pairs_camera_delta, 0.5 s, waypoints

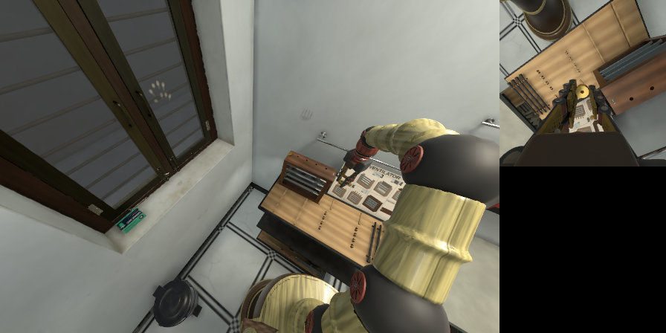R 462 71 831, -1 65 76, -45 -68 58, 22. Base. Camera 1058, 0 -64 -77

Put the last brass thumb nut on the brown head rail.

position x=+21 y=-76 z=+64 rotation rx=+1.1 ry=-13.5 rz=-15.9 grip=-4 | base forward=+1 left=+0 turn_left=+0.0
